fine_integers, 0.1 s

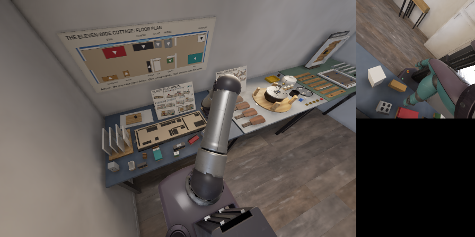R 378 -303 167, 0 0 -100, -98 -18 0, 96, tips 15 -11 123, 23 105 124, 6 105 125, -10 40 66, -21 39 60. Base. Camera 13 125 942, 58 -22 -78, -36 -93 0
37795,-30275,16666,-24084,20169,11,9600,1503,-1070,12313,2326,10501,12444,608,10517,12532,-974,4033,6634,-2104,3893,5997,0,0,0

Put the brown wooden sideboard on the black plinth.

37671,-30322,12667,-24083,20168,11,7141,1506,631,12432,2325,8996,12517,607,9249,12533,-978,4053,6618,-2047,3827,6045,-7,1,0
